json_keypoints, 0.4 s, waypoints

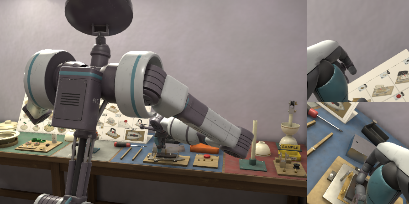R 628 -52 36, 0 0 -100, 98 17 0, 0, tips 23 46 134, 28 70 136, 9 56 79. L 844 301 343, 36 5 -93, -93 -10 -36, 39, tips 22 -17 145, 22 -99 147, 9 -54 92. Base. Camera -988 -625 677, 92 35 -20, 35 -93 0
{"right": {"points": [627.9, -51.3, 156.2, 617.7, -53.5, 36.2, 637.4, -50.1, 36.1], "thumb": [22.5, 46.2, 133.9], "index": [27.6, 69.8, 136.1], "middle": [9.0, 55.6, 79.0]}, "left": {"points": [800.9, 295.4, 455.2, 817.0, 297.9, 332.8, 871.4, 303.8, 354.1], "thumb": [21.9, -17.4, 145.1], "index": [21.9, -99.1, 146.6], "middle": [8.8, -54.0, 92.5]}, "base": [0.0, 0.0, 0.000]}

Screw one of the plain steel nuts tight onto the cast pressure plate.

{"right": {"points": [627.1, -51.9, 151.2, 616.8, -53.1, 31.2, 636.8, -51.7, 31.1], "thumb": [29.5, 77.2, 112.7], "index": [33.6, 41.4, 114.1], "middle": [9.0, 55.6, 78.9]}, "left": {"points": [801.7, 295.5, 454.6, 817.4, 297.9, 332.0, 872.4, 303.9, 353.5], "thumb": [22.3, -17.6, 145.6], "index": [21.5, -98.5, 146.9], "middle": [8.8, -54.2, 92.4]}, "base": [-0.1, 0.0, 0.000]}
